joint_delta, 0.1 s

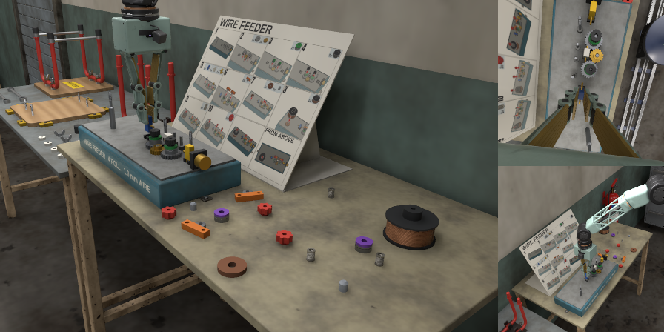R joints -30 51 78 0 51 -60, 836 459 958, 0 0 -100, -100 0 0, 12. Torso joints 157. Base. Camera 309 -644 1308, 57 73 -38, 79 -61 1

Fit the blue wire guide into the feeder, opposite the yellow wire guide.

R500503500500498500488 B500500500
